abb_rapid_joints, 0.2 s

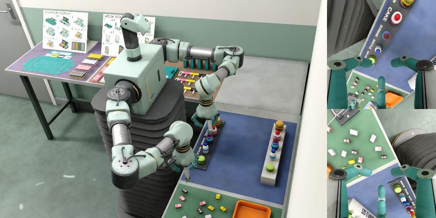R joints 85 64 -95 138 -131 103 103, 332 -274 130, 0 0 -100, -50 87 0, 46, tips 0 -32 133, 27 15 133, -27 16 133. L joints 86 12 -88 120 -131 113 130, 352 -14 161, 0 0 -100, 50 86 0, 46, tips 0 31 133, 27 -15 132, -27 -16 133. Torso joints 389. Base. Camera 732 -1162 1262, -36 70 -62, 92 37 -11
T_ROB_R: MoveAbsJ [85.2,64.1,-95.3,138.3,-130.8,102.8,102.6], vmax, fine, tool0;
T_ROB_R: g_MoveTo 46.2;
T_ROB_R: Set_thumb [0.0,-31.5,132.5];
T_ROB_R: Set_index [26.9,15.3,132.9];
T_ROB_R: Set_middle [-26.6,15.7,132.9];
T_ROB_L: MoveAbsJ [85.9,11.7,-88.4,119.5,-130.8,113.3,130.3], vmax, fine, tool0;
T_ROB_L: g_MoveTo 46.0;
T_ROB_L: Set_thumb [0.0,31.3,132.8];
T_ROB_L: Set_index [26.6,-15.1,132.3];
T_ROB_L: Set_middle [-26.9,-15.6,132.5];
Set_torso [389.3];
Set_base [0.0,0.0,0.0];

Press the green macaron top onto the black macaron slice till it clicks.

T_ROB_R: MoveAbsJ [85.2,64.2,-95.3,138.2,-130.8,102.7,102.5], vmax, fine, tool0;
T_ROB_R: Set_thumb [0.0,-31.4,132.5];
T_ROB_R: Set_index [27.0,14.9,132.7];
T_ROB_R: Set_middle [-27.1,16.1,132.8];
T_ROB_L: MoveAbsJ [86.3,16.2,-88.6,122.0,-130.2,113.0,128.4], vmax, fine, tool0;
T_ROB_L: g_MoveTo 46.1;
T_ROB_L: Set_thumb [0.0,31.3,132.7];
T_ROB_L: Set_index [27.2,-14.7,132.3];
T_ROB_L: Set_middle [-27.1,-16.0,132.4];
Set_base [0.1,0.1,0.0];
